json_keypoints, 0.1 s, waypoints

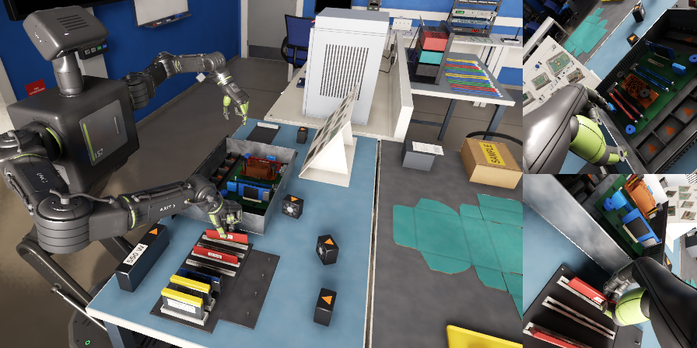R 486 -41 43, 20 -12 -97, 5 99 -11, 1, tips 15 39 124, 23 55 125, 5 55 125, -10 43 56, -22 42 51. L 349 398 192, 0 0 -100, -96 26 0, 40, tips 15 -9 124, 14 -84 125, 6 -44 75, -10 -40 66, -21 -39 60. Base. Camera 789 -715 745, -24 80 -56, 95 30 3
{"right": {"points": [462.2, -26.8, 160.2, 485.3, -51.2, 44.5, 486.3, -30.3, 42.3], "thumb": [14.6, 39.2, 123.8], "index": [23.3, 55.1, 125.4], "middle": [5.0, 55.4, 124.6], "ring": [-10.0, 43.1, 55.9], "little": [-21.9, 41.8, 50.8]}, "left": {"points": [348.7, 398.0, 312.0, 320.2, 405.5, 191.9, 377.7, 389.9, 192.0], "thumb": [15.3, -9.4, 124.4], "index": [14.5, -84.4, 125.5], "middle": [6.2, -43.7, 74.7], "ring": [-9.7, -39.9, 65.7], "little": [-20.9, -38.9, 59.5]}, "base": [0.0, 0.0, 0.000]}

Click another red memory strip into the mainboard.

{"right": {"points": [460.8, -28.3, 157.3, 478.9, -51.4, 40.5, 479.8, -31.6, 38.5], "thumb": [17.0, 53.5, 118.7], "index": [22.0, 48.3, 122.9], "middle": [5.0, 45.6, 119.6], "ring": [-10.1, 43.3, 55.8], "little": [-21.2, 41.0, 51.4]}, "left": {"points": [349.1, 398.1, 312.3, 320.5, 405.7, 192.2, 378.1, 390.0, 192.3], "thumb": [14.8, -9.2, 124.4], "middle": [6.4, -43.7, 73.7], "ring": [-9.7, -40.9, 64.6], "little": [-21.5, -38.8, 59.6]}, "base": [-0.3, -0.5, -0.001]}
